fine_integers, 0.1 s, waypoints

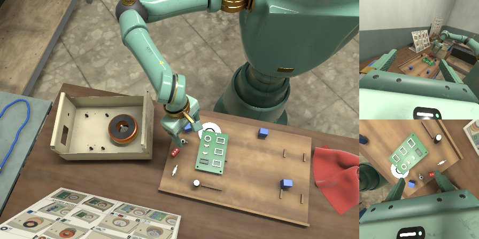R 480 -347 145, 18 21 -96, 83 -56 3, 77. L 403 242 404, 49 -86 -13, -87 -48 -6, 110. Camera 755 -316 892, -39 -8 -92, -9 99 -4
48033,-34722,14475,-26610,-14113,-3902,7684,40328,24198,40360,16790,-10525,15243,11000

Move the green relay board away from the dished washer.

48832,-29055,10757,-23727,-17520,-4122,7084,40304,24250,40354,16709,-10633,15162,11000
